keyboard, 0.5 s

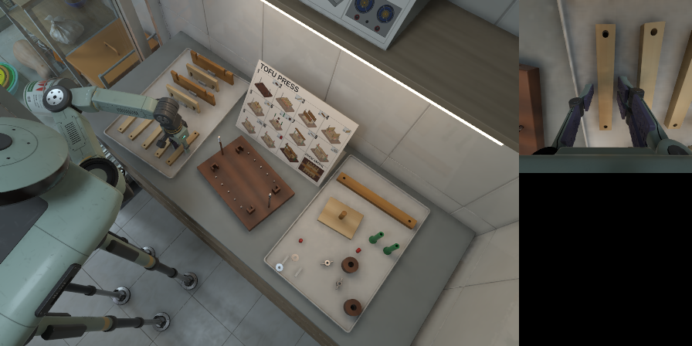R -297 1185 617, 0 100 0, -80 0 60, 39. Base. Camera 1212, 1 92 39, 100 -1 0

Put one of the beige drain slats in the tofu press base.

> x24
